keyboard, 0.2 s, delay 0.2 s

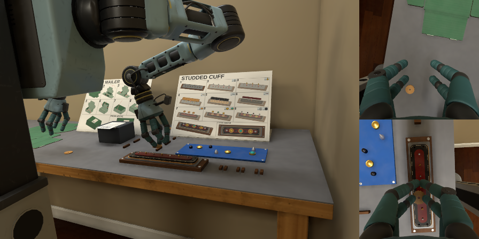R -75 220 748, 30 94 -15, -44 0 -90, 0, tips 19 -5 130, 19 8 130, -19 14 131, -19 -15 131. L -529 201 954, -33 94 8, 24 0 97, 43, tips 19 30 131, 19 -30 131, -19 -30 131, -19 30 131. Base. Camera 293, -1 20 98, 100 6 0

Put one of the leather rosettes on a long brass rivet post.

R> d14 f4 s8
